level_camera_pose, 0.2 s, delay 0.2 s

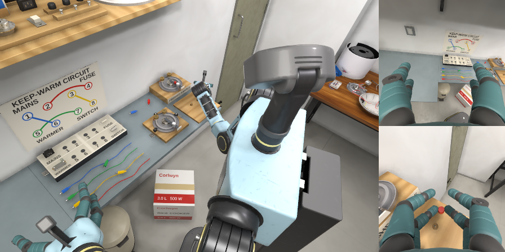R 146 889 1085, 16 57 81, 98 0 -19, 22, tips 19 -19 131, 19 19 131, -19 12 130, -19 -15 130. L -209 490 183, -62 46 63, 66 -12 74, 112, tips 19 66 131, 19 -66 131, -19 -66 131, -19 66 131. Base. Camera 976, 6 75 66, 100 -8 0
R537722521516557581598500481022t500500500i500500500m500500500r500500500 L448622296438546563566488574112t500500500i500500500m500500500r500500500 B500500500

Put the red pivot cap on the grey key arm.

R522707501484557581598499519022t500501500m500497498r500503499
